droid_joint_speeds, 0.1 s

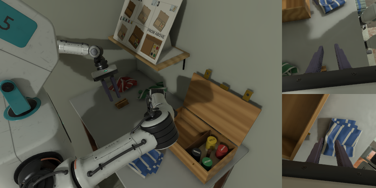R joints 103 13 -123 78 -62 77 119, 463 -100 54, -21 -10 -97, -88 -41 24, 36. L joints 112 61 -114 107 123 -64 -54, 439 190 160, 0 -50 -87, -100 -1 0, 35. Torso joints 321. Base. Camera 143 -538 818, 41 65 -64, 82 -58 -5

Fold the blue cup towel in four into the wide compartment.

[0.18, 0.15, 0.03, 0.31, -0.08, -0.14, 0.16, 0.72, 0.00, 0.01, 0.00, -0.01, 0.00, 0.00, -0.01, 0.73, 0.000, 0.000, 0.000, 0.00]
